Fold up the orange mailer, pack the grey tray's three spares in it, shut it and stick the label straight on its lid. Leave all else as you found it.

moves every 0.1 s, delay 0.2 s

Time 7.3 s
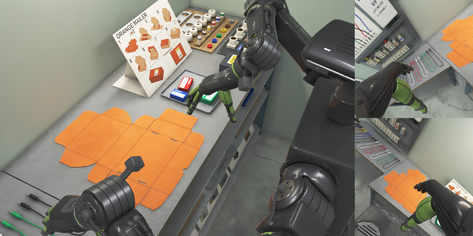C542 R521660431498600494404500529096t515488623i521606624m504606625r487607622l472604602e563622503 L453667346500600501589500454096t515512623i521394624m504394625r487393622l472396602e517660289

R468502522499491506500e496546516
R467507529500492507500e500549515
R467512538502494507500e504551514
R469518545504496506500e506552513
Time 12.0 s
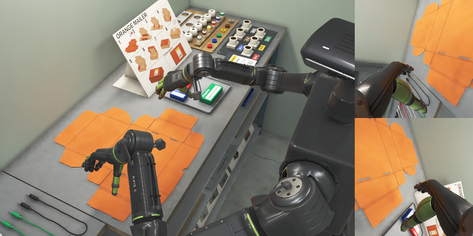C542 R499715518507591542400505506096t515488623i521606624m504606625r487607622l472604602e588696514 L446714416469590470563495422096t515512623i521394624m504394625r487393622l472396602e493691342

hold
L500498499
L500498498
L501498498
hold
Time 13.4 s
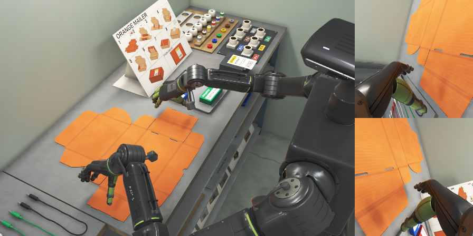C542 R494732524507591542400505506096t515488623i521606624m504606625r487607622l472604602e588700511 L440733419470591470563495422096t515512623i521394624m504394625r487393622l472396602e496697345

R501504499
hold
hold
hold
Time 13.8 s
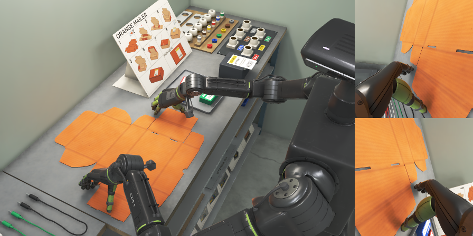C542 R493740525507591542400505506096t515488623i521606624m504606625r487607622l472604602e589703509 L439741420470590470563495422096t515512623i521394624m504394625r487393622l472396602e498700346

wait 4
L500500500
R501500500
L500500499
R502500498 L503500499
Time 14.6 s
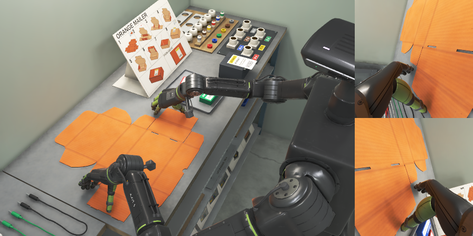C542 R493740525507591542400505506096t515488623i521606624m504606625r487607622l472604602e589703509 L438742420470590470563495422096t515512623i521394624m504394625r487393622l472396602e498700346

R503500494 L506501499
R505500492 L509500500
R505501491 L510500500
R507501491 L510501498
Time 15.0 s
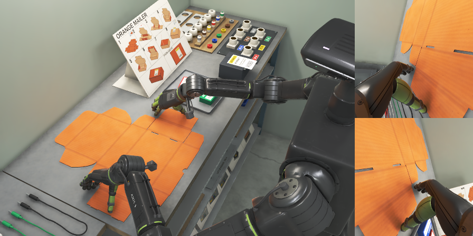C542 R494741523507591542400505506096t515488623i521606624m504606625r487607622l472604602e590704509 L440742420470590470563495422096t515512623i521394624m504394625r487393622l472396602e499701345

R510501490 L512501493
R515500489 L514501488
R518501487 L517501485
R520501485 L520501484i501502501
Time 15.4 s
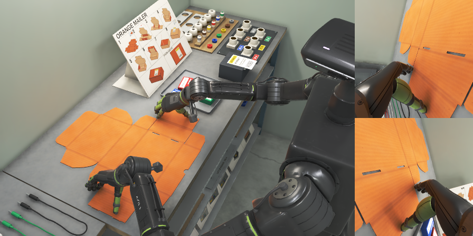C542 R497741520507590542400504506096t515488623i520607624m504606625r487607622l472604602e592705509 L444743418469590470563496422096t515512623i520393624m504394625r487393622l472396602e500702343

R522502484i501498501 L522501482i501503501
R523503483i502497501 L523502480
R525503482 L525502480i502504502
R525504482 L525502480
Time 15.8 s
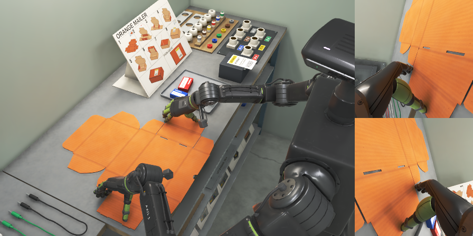C542 R505742513506590542400504506096t515488623i520608623m504606625r487607622l472604602e599707509 L453743412469590471563496422096t515512623i520392623m504394625r487393622l472396602e503703335

R525505483i503494502 L524502480i502506502
R524505483i503493503 L523503480499499498500
R523505484i503492503 L521503482
R520506486i504491504 L519503484
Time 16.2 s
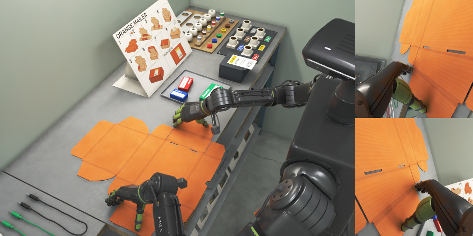C542 R516742505505590542400502506096t514488623i520610622m504606625r487607622l472604602e609708509 L464743403469591471563497422096t515512623i520395624m504394625r487393622l472396602e508703323

R517506488i504490504 L517503486i503502501
R513506491t502500500i504489504 L512503490
Ri504489504 L506503495i503501501
R504506498t503500500i505489504
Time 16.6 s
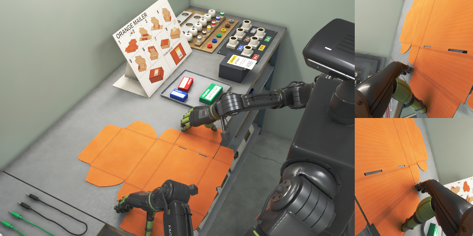C542 R522742501504590543400502506096t514487623i519609623m504606625r487607622l472604602e613709509 L470743398469591471563497423096t515512623i520395624m504394625r487393622l472396602e510703319

Ri505488504
Rt503501501i505488504
Ri505487504 Li503504501
R504497495498500497500 L499494500499500498500
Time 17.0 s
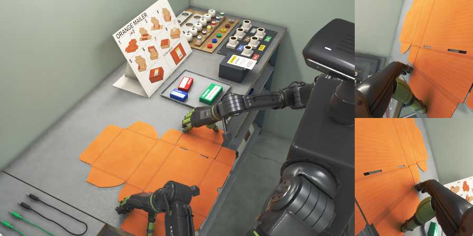C542 R523742500504590543400502506096t515486622i520608623m504606625r487607622l472604602e614709509 L471743398469591471563497423096t515512623i520394624m504394625r487393622l472396602e511702318

R506481489497500497500t502502501i505486504 L495478502501500497500
R505475477494499499500t500501500i504490503 L489472505504500496500i502500500
R503481462490498503500t499500500i500503500 L487478507509499493500i499494498
R503491451487498504500t499500500i497509498 L486488507512498491500i498493498
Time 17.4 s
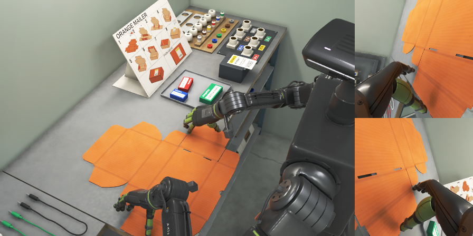C542 R524737497505592540400503506096t517488623i524596627m504606625r487607622l472604602e613709509 L469737399472592473563496423096t515512623i523401626m504394625r487393622l472396602e509701318

R502495447485498505500t499500500i496509497 L486494507514498490500
R501496447485498505500 L486497507515498490500
R502497447485498505500 L486497507515497490500
R502499452486498505500 L485497508515497490500
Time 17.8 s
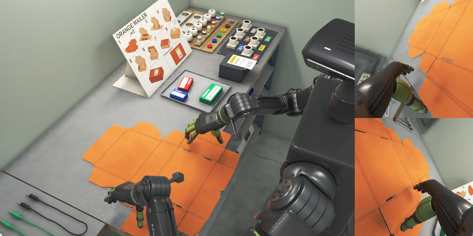C542 R525734472497598518400497503096t515488623i521605625m504606625r487607622l472604602e610716502 L462733403487599492566503425096t515512623i521395624m504394625r487393622l472396602e508698317

R502503459488499504500 L486498508515498490500
R502509471492499503500 L486498508515498490500
R502517486497499503500 L486498507515497490500
R503518496501500506500e519502498 L486498508515497490500
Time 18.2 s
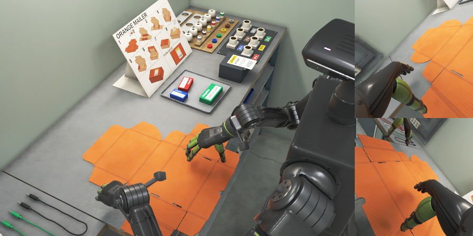C542 R525736454491600501400491502096t515488623i521605624m504606625r487607622l472604602e611722493 L456732407502599515569509429096t515512623i521395624m504394625r487393622l472396602e508699317

R505513499505500511500e526501498 L487498508515498490500
R506507499508500515500e531501494 L487498508515498490500
R506505498509500517500e533500492 L486498508515497490500
R505504498509500517500 L486499508515497490500
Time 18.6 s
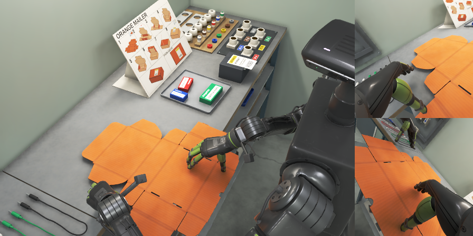C542 R526742453477597507403477500096t516488623i521605624m504606625r487607622l472604602e621723491 L450732411516591537574514434096t515512623i521395624m504394625r487393622l472396602e508701319

R505505499508500517500 L486499508515497490500
R504504499506500514500 L487499508515498490500
R503502500504500507500 L486499509515498490500
L486499509514498490500
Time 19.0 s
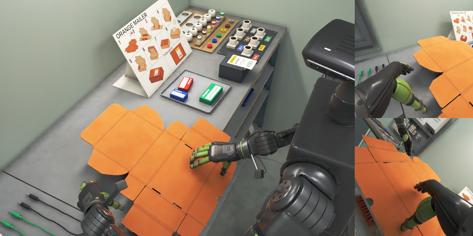C542 R527743452455588517411455496096t515488623i521605624m504606625r487607622l472604602e634723487 L444731415527577558579517441096t515512623i521395624m504394625r487393622l472396602e508705326

L486499509514497490500
R500500500 L486499509514497490500
Rt499500500 L487500509515498490500
L487500509515498490500
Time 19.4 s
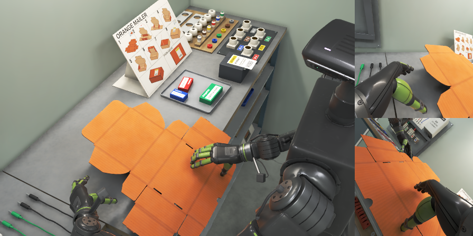C542 R527743452454587519411454496096t515487623i521605624m504606625r487607622l472604602e634723486 L438731419535558574583516447096t515512623i521395624m504394625r487393622l472396602e507708335

L487500508514497490500
Rt500501500 L489505509512497491500
L493516511510498493500
L498517510507499496500
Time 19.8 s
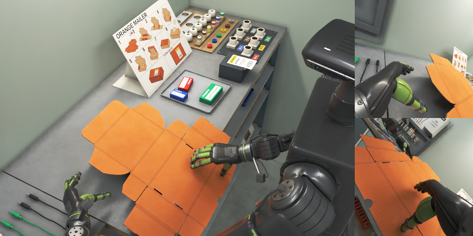C542 R527743452454587519411454496096t515487623i521605624m504606625r487607622l472604602e634723486 L433731423539537584587515453096t515512623i521395624m504394625r487393622l472396602e505709345

L501509505
Rt500502501
R501499500
hold
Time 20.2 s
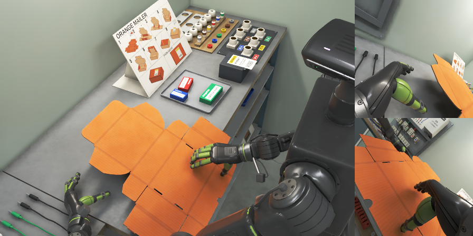C542 R527743452454587519411454496096t515487622i521605624m504606625r487607622l472604602e634723486 L432736426539528588588514456096t515512623i521395624m504394625r487393622l472396602e503707354

Rt500502500
hold
R501500501
Rt500502500
hold
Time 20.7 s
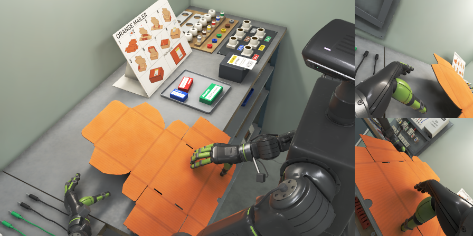C542 R527743452454587519411454496096t515488623i521605624m504606625r487607622l472604602e634723486 L432736426539528587588514456096t515512623i521395624m504394625r487393622l472396602e503707354

R500500500t500503500
hold
hold
R501499500 L501498500
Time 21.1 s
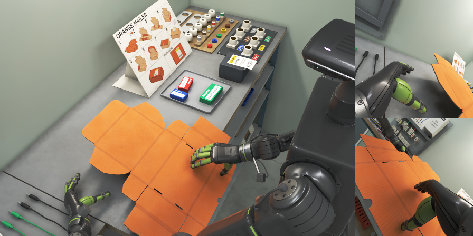C542 R527744452454587519411454496096t515490623i521605624m504606625r487607622l472604602e634723486 L432736426539528587588514456096t515512623i521395624m504394625r487393622l472396602e503707354

Rt501501501
hold
L507498511
L514497525
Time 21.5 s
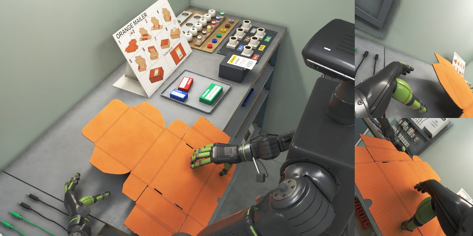C542 R527744452454587519411454496096t515491623i521605624m504606625r487607622l472604602e635723486 L432736426539528587588514456096t515512623i521395624m504394625r487393622l472396602e503707354

L518496533501500500500
L518495533
Rt500501500 L517495533501499501500e508508508
L517496532
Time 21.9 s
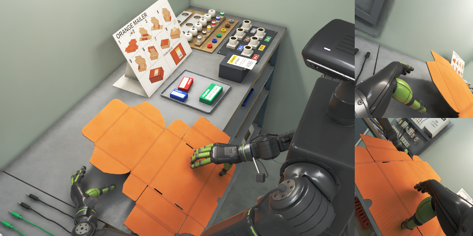C542 R527744452454587519411454496096t516491623i521605624m504606625r487607622l472604602e635723486 L436735435540528588588514456096t515512623i521395624m504394625r487393622l472396602e506711356

R498498501498501494500 L511497521
R495496501495501487500 L505498508
R494494501494500484500
R495495501493500483500t499497500
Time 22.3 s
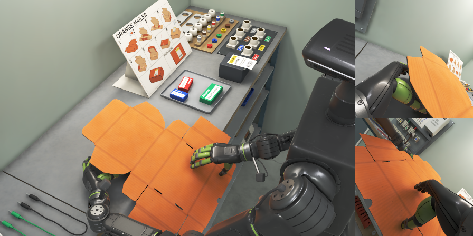C542 R527743453460590517408460498096t516492623i521605624m504606625r487607622l472604602e629723488 L442734448538528588589515456096t515512623i521395624m504394625r487393622l472396602e510714360

R497494501493500482500t499496500
R498494501493500482500
R497495501493500482500t500498500
R496496502493500482500
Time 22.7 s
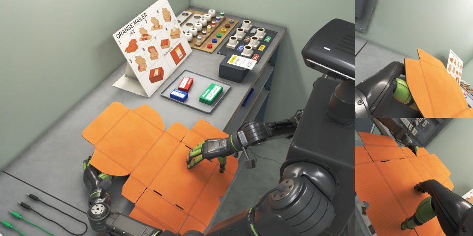C542 R525742453481598509402481501096t515489623i521605624m504606625r487607622l472604602e618724490 L442734448539528588589515456096t515512623i521395624m504394625r487393622l472396602e510714360

R498499502495500487500
R500502501m501501501
hold
R502504500500500498500 Lt501500500
